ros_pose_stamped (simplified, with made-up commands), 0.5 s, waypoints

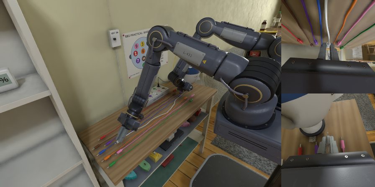R 473 -148 43, -1 -73 -69, -100 3 -1, 10. L 474 474 33, -1 73 -68, -100 -1 0, 10. Base. Camera -1 703 577, 66 -56 -50, -68 -73 -9
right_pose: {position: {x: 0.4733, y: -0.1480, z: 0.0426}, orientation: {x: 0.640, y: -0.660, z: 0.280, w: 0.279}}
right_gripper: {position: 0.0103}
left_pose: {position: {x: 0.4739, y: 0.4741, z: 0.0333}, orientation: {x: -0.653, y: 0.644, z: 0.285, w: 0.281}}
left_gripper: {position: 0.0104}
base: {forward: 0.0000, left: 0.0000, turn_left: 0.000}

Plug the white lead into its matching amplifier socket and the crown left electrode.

right_pose: {position: {x: 0.4299, y: -0.0244, z: 0.1644}, orientation: {x: 0.558, y: -0.810, z: 0.124, w: 0.131}}
right_gripper: {position: 0.0000}
left_pose: {position: {x: 0.5010, y: 0.3991, z: 0.1123}, orientation: {x: -0.689, y: 0.683, z: 0.174, w: 0.170}}
left_gripper: {position: 0.0003}
